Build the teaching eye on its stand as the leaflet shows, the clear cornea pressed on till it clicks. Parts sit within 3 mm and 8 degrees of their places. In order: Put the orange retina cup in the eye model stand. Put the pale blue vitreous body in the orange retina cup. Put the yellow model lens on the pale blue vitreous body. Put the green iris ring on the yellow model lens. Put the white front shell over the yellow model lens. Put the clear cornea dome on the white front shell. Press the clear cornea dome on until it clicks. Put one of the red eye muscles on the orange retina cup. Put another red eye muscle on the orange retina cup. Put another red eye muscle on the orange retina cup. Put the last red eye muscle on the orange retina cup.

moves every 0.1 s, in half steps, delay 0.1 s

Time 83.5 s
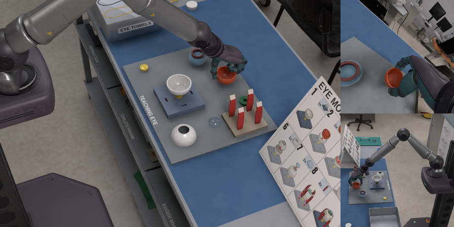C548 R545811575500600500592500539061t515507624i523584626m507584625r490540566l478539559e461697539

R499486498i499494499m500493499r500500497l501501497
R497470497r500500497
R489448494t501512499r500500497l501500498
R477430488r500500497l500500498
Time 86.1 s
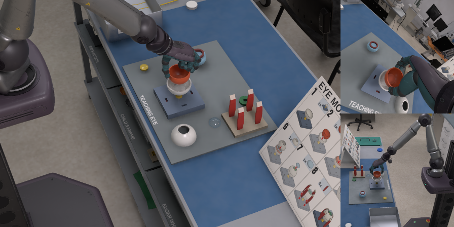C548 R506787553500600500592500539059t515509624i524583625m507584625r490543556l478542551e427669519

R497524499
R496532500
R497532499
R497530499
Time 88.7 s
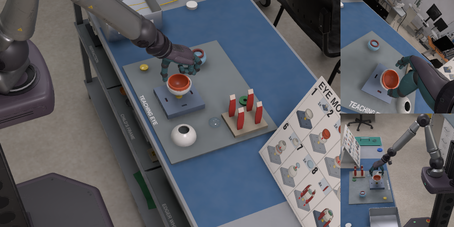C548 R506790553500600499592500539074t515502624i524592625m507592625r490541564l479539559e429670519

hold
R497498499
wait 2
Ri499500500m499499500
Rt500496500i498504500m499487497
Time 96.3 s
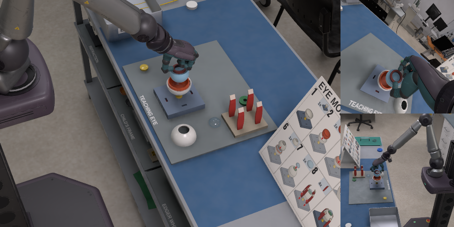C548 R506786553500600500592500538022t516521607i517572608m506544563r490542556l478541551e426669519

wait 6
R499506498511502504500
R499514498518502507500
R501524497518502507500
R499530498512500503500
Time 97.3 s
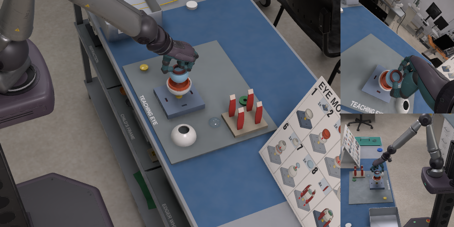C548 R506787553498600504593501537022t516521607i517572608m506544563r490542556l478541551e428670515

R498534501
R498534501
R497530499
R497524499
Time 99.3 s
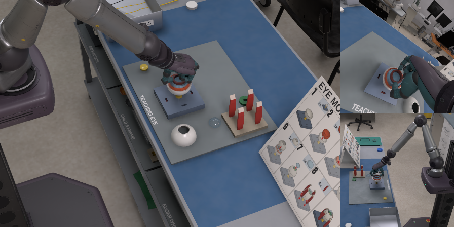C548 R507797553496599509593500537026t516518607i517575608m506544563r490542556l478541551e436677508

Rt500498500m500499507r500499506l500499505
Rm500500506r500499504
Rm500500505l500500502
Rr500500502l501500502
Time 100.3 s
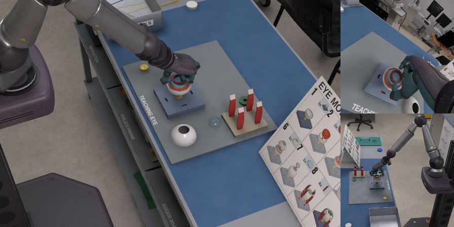C548 R507797553496599509593500537031t516515607i516579607m506543574r490540565l478539559e436677508

R494462505t500502499
R474460529t500502500i500497500
R451472557497500499500t501501499i500499500
R436494581495498498500
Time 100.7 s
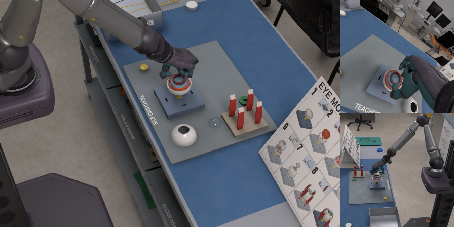C548 R504792556496599510593500537026t516518607i516575607m506543574r490540566l478539559e432674510

R427510592492498497500i500501500
R425526592492498497500
R424534591492500497500
R426542590494498496500
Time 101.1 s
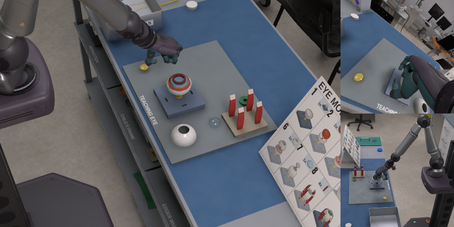C548 R493794571498600505592500538026t517518606i516575607m506543574r490540566l478539559e428669527

R429550586494498496500
R436560577494498496500
R445566564495498498500e532534586
R462566543e545538561
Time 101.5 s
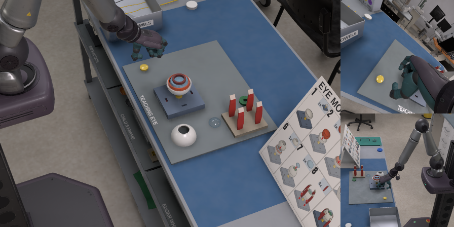C548 R482803585500600502592500539026t517518606i516575607m506543574r490540566l478539559e429670546

R477558523497500499500e548538538
R489538509
hold
hold
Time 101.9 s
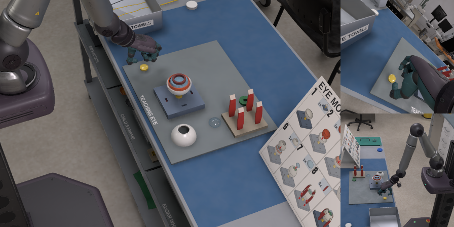C548 R478812589500600500592500539026t517518606i516575607m506543574r490540566l478539559e436676554

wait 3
R501498497
hold
hold
R500512496500498500500
R502524495
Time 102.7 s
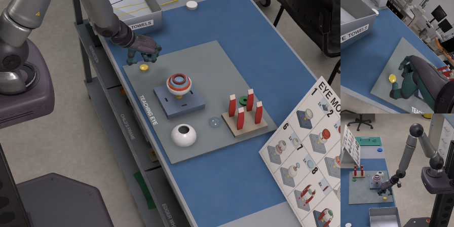C548 R478812589500600500592500539026t517518606i516575607m506543574r490540566l478539559e437677554

R502534495
R501532497
R498528496
R499520498
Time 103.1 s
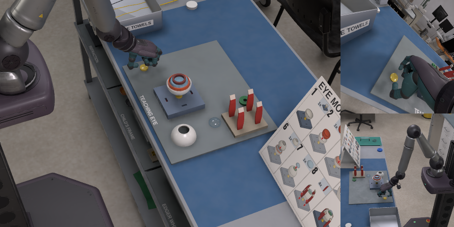C548 R478817589500600500592500540026t517518606i516575607m506543574r490540566l478539559e442681555

R499512498
hold
hold
hold
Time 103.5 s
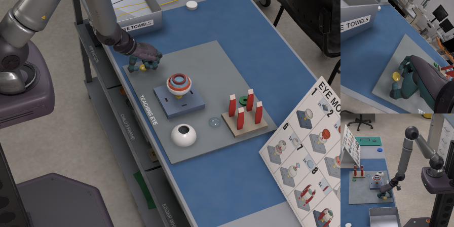C548 R478820589500600500592500540026t517518606i516575607m506543574r490540566l478539559e444683555

Rt500504500i500495500
hold
hold
Rt500502500i500495500
hold
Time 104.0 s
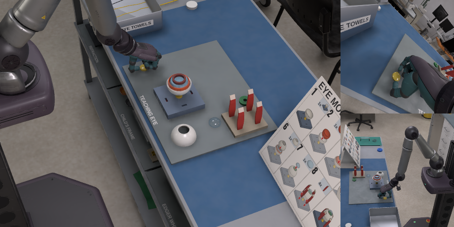C548 R478820589500600500592500540020t516522606i517571607m506543574r490540566l478539559e445683555

Rt500501500i500495500
Rt501503500i501495500
Rt501504500i501495500
Rt501504500i501495500
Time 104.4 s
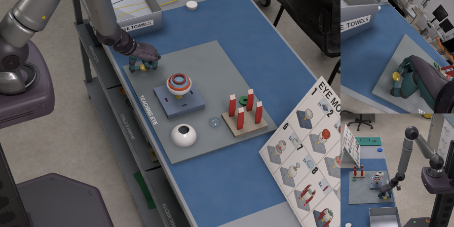C548 R478820589500600500592500540015t517524606i517565608m506543574r490540566l478539559e445683555

Rt500499500i499500500
Rt500502499i500498499
Rt500503499i500497498m500500497r500500498l501500498
R499498498r500500497
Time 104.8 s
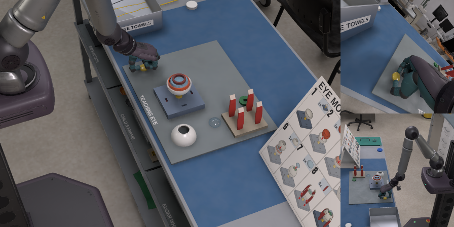C548 R478820589500600500592500540013t517525606i518564608m506543574r490540566l478539559e444683555

R499486498t500504499i501495498m500500497l501500497
R500470496t500504498i501494498m500500497r500500497
R507446486t500505497i501492497m500500497r500500497l500500498
R517428475t500506497m500500497l500500498
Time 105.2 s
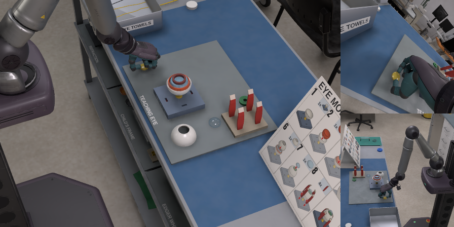C548 R478818589500600500592500540012t517527607i518564608m506544570r490540563l479539557e443681555

R534416454m500500497r500500497l500501498
R548414435
R560416418m500500497r500501497l501501498
R567422409
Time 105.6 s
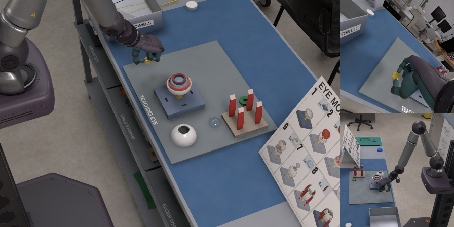C548 R483805583500600500592500540012t517527607i517564608m506544566r490540559l479540554e433672547

R573432404m500501498r500501498l500501498
R574440401
R574452401
R571462405m500501499r500501499l500500499
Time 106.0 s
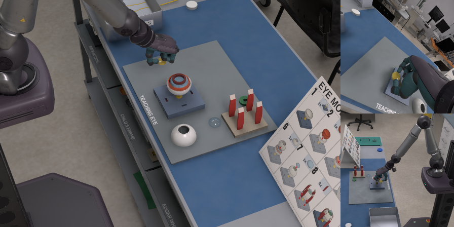C548 R495793568500600500592500540012t517527607i517564608m506544564r490541557l478541552e427668531

R557488422
R539508445
R519514470r499502499
R508510488
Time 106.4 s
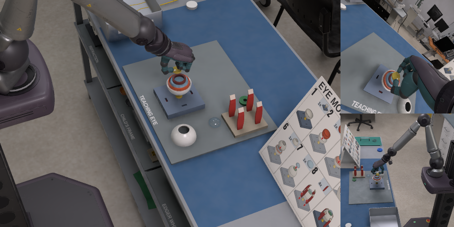C548 R506790554500600500592500540013t517527607i517564608m506545563r490542556l478541551e429670519

hold
hold
hold
hold
R497498499
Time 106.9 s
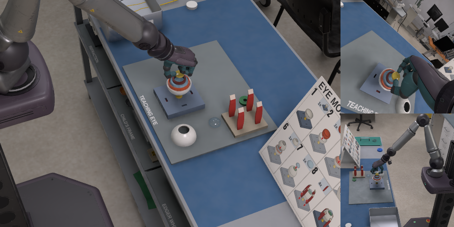C548 R507791552500600500592500540013t517527607i517564608m506545563r490543556l478541551e431672517

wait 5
R498508501
R496516502
R496520502
R496518500
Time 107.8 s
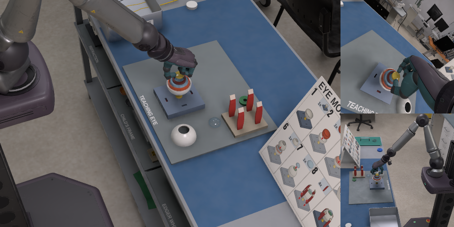C548 R507793552500600500592500540013t517527607i517564608m506545563r490543556l478541551e432672517

R497514499
R497512499
hold
hold
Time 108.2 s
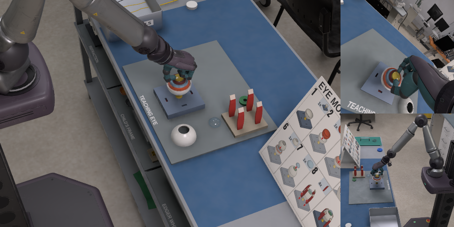C548 R507796553500600500592500540013t517527607i517564608m506545563r490543556l478541551e434673517

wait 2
Rt500503498i501496498
Rt499500500i500499500
Rt500498500i500502500
Rt499495500i499504500
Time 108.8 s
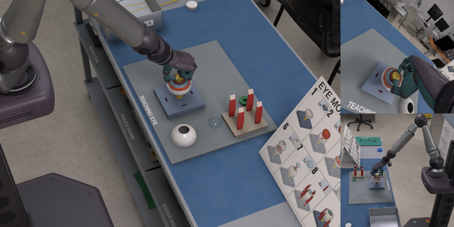C548 R507796553500600500592500540013t517527607i517565608m506545563r490543556l478541551e434674517

Rt500493500i499509500m500499503r500499502l500499501
Rt499496500i499507500m500499506r501496504l501497503
Ri500504499r500499505l501498505
Rm500500506r500499503
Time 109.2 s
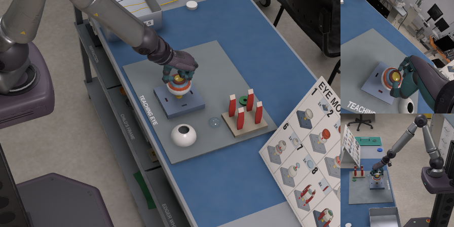C548 R507796553500600500592500540022t517521607i516572608m506544566r490542558l478540552e434674517

Rm500500505r500501505l500500502
Rm500499505l500500502
hold
Rr500500502l501500502
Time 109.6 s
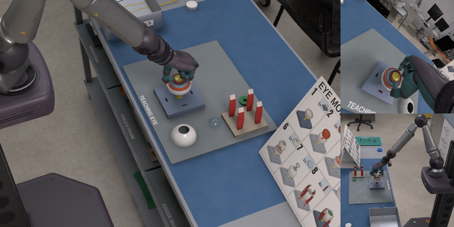C548 R507796553500600500592500540022t516521607i517573608m506544573r490541563l478539556e434674517

hold
Rr500499501l500500502
R499496498t500496500i499504500r500499501
R499478498498500501500t500495500l500500501
R508458499497500499500i499504500
R541456499491502495500
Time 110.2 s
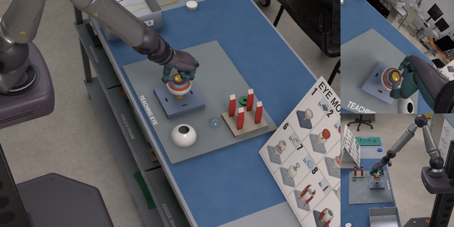C548 R507795552500600500592500540026t516518607i516576607m506543574r490540566l478539559e434673517

R581470499484504494500
R609494499476506491500
R623512500468508488500
R624526499463508486500
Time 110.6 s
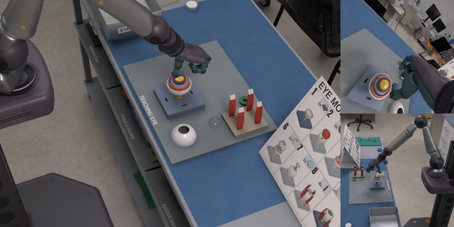C548 R518790552502600492593501538029t516516607i516578608m506543574r490540566l479539559e435673527

R625534501462508484500
R624542499460508485500
R620550499462508484500
R609562499465508485500
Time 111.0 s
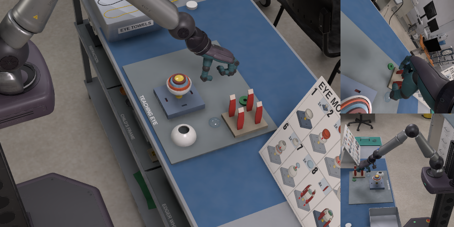C548 R540796551508596472594502533029t516516607i516578608m506543574r490540566l479539559e446684553

R594570500470506487500
R564572500478504490500
R537566499487502495500
R514546496
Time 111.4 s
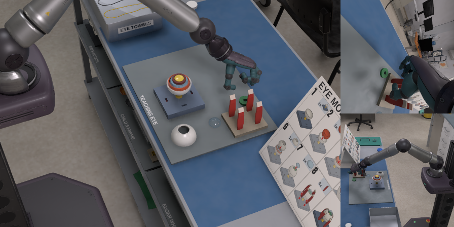C548 R557806551513588455596501529029t516516607i516578608m506543574r490540566l479539559e455704572

hold
R498508496499500498500
hold
R497500499
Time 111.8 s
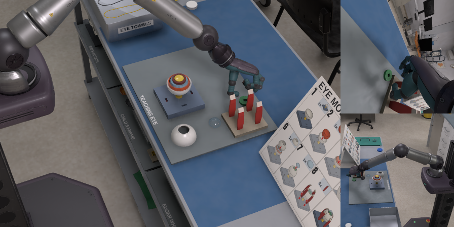C548 R559812550514587452596501529029t516516607i516578608m506543574r490540566l479539559e457711576

hold
hold
R499512498
R501526497
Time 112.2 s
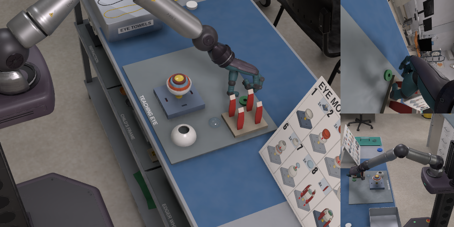C548 R558812551514587452596500529029t516516607i516578608m506543574r490540566l479539559e456711576

R500534496500502500500
R500534496
R499528498
R497522499
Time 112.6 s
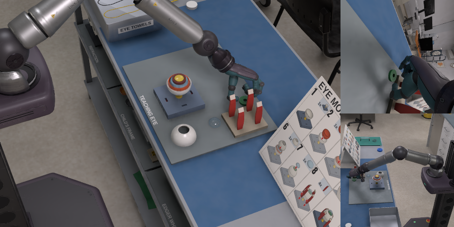C548 R559818550514586452596500528029t516516607i516578608m506543574r490540566l479539559e458715577

R497514499
hold
hold
hold
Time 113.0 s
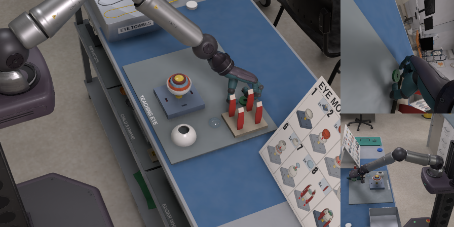C548 R559820550514586452596500528029t516516607i516578608m506543574r490540566l479539559e459718578

Rt501505499i501495500
hold
Rt501505499i501495500
Rt500503500i500495500
Ri500495500
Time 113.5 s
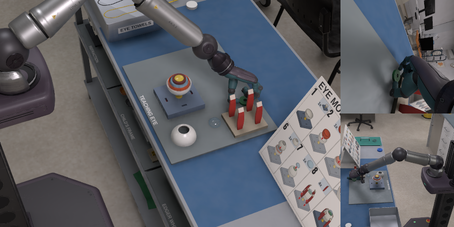C548 R559820550514586452596500528021t517521606i517572608m506543574r490540566l479539559e459718578

Ri501495500
Rt499498500i500499500
Rt500501499i500498498m500500498r500500498l500500499
Rt500505499i500496498m500500497r500500497l501500497
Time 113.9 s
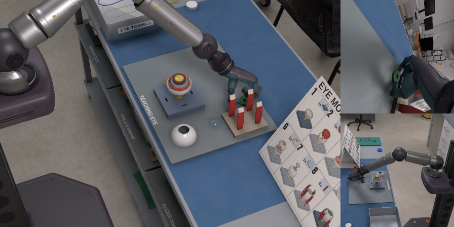C548 R559820550514586452596500528020t516521606i517569608m506543574r490540566l479539559e459718578

Rt501505499m500500497
R499496498t501506499i501494499m500500497r500500497l501501497
R499486498t501506498m500500497r500500497l501501497
R497472499i501493498m500500497
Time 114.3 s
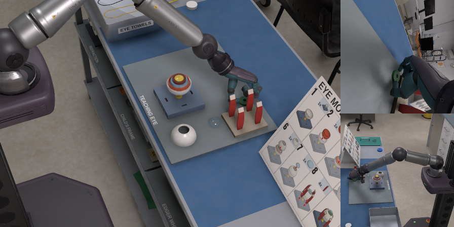C548 R559820550514586452596500528018t517523607i517569608m506543570r490540562l479539556e459717578

R488452499m500500497r500500497l500500498
R474434501m500500497l500500498
R450422500m500500497r500501497l500500498
R428418501
